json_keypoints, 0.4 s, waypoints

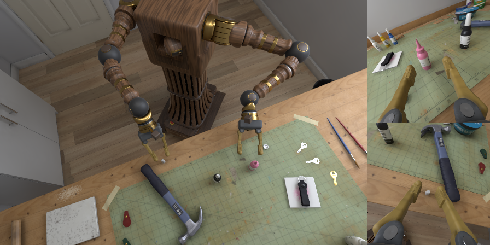R 623 197 68, 48 52 -70, 73 -68 -1, 32. L 469 512 48, 90 34 -28, 36 -93 0, 62. Camera 754 441 861, -33 -25 -91, -41 91 -10
{"right": {"points": [565.0, 134.1, 152.0, 603.9, 214.7, 67.9, 641.8, 179.2, 67.4]}, "left": {"points": [361.0, 470.7, 81.2, 483.4, 473.5, 48.0, 454.0, 550.4, 48.2]}}

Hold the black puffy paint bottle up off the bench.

{"right": {"points": [533.1, 129.8, 246.2, 561.6, 215.3, 162.8, 604.0, 185.2, 162.7]}, "left": {"points": [442.2, 401.0, 86.2, 562.0, 380.9, 49.9, 547.4, 461.9, 49.9]}}
